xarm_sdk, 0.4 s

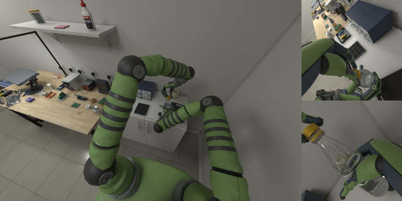R 641 61 129, 88 40 -24, 42 -90 4, 55, tips 15 -3 145, 22 66 143, 6 68 144. L 627 38 269, -7 -11 -99, -17 -98 12, 27, tips 16 -22 147, 23 -63 144, 6 -65 144. Camera 50 22 842, 64 19 -74, 28 -96 0
right.set_servo_cartesian([641.3, 60.8, 129.3, 171.6, -75.9, 33.2])
right.set_gripper_position(394)
right.move_thumb(15.0, -2.9, 145.2)
right.move_index(22.2, 65.9, 142.8)
right.move_middle(6.4, 67.9, 143.6)
left.set_servo_cartesian([627.0, 37.9, 269.0, 173.2, 3.1, -10.0])
left.set_gripper_position(191)
left.move_thumb(15.7, -22.4, 146.9)
left.move_index(23.1, -63.2, 144.0)
left.move_middle(5.9, -64.8, 143.6)

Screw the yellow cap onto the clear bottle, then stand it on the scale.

right.set_servo_cartesian([641.1, 60.8, 130.3, 171.3, -75.8, 33.6])
right.set_gripper_position(286)
right.move_thumb(16.4, 5.2, 146.8)
right.move_index(21.8, 58.8, 141.0)
right.move_middle(6.3, 64.6, 142.2)
left.set_servo_cartesian([625.8, 37.5, 268.0, 172.1, 2.5, -47.0])
left.set_gripper_position(86)
left.move_thumb(16.7, -37.5, 146.9)
left.move_index(21.8, -54.6, 141.5)
left.move_middle(6.0, -60.4, 142.2)
